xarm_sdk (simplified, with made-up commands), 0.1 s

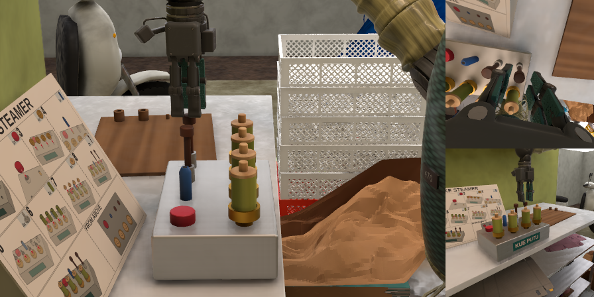R 601 -125 199, 0 0 -100, -30 -95 0, 39. Camera 732 1112 581, -14 -92 -35, -99 16 -2
arm.set_servo_cartesian([601.4, -124.8, 199.2, 179.9, 0.1, -17.6])
arm.set_gripper_position(295)

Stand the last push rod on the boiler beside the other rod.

arm.set_servo_cartesian([599.7, -124.6, 233.0, 179.8, 0.1, -17.6])
arm.set_gripper_position(598)
